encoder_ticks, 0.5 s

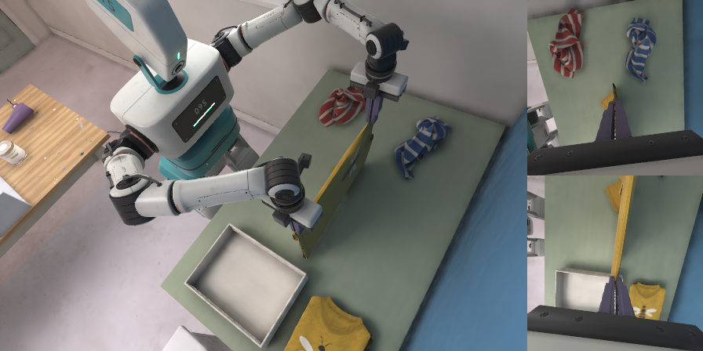R joints 120 17 -113 62 -59 92 -50, 557 -134 256, 0 0 -100, 100 -1 0, 4. L joints 118 32 -109 64 113 -97 -61, 559 259 256, -1 0 -100, 100 -1 -1, 4. Torso joints 305. Base. Camera 770 -321 1004, -43 30 -85, 80 57 -20
3410,2239,763,2751,1380,3099,1483,4,3386,2414,811,2781,3328,939,1358,4,305,0,0,2048

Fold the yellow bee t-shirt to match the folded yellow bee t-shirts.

3335,2192,751,2639,1353,3072,1424,5,3318,2357,795,2668,3314,984,1298,2,306,0,0,2048
